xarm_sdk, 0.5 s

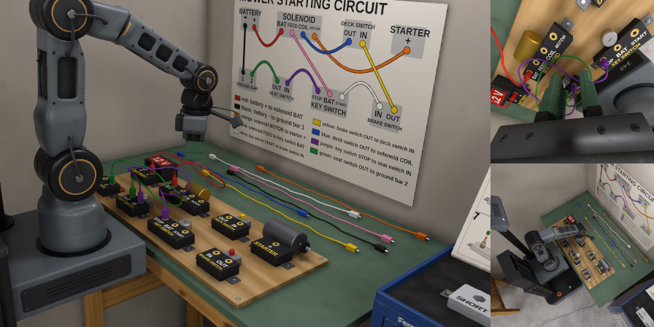R 369 -15 1035, -3 3 -100, -64 -77 0, 22. Base. Camera -314 -972 1448, 62 70 -35, 76 -65 4
arm.set_servo_cartesian([368.7, -15.1, 1035.2, -179.9, 2.7, -40.1])
arm.set_gripper_position(198)
base.move(0.0, 0.0, 0.0)

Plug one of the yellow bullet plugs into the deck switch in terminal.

arm.set_servo_cartesian([461.9, -138.9, 1030.5, -180.3, -20.9, -57.2])
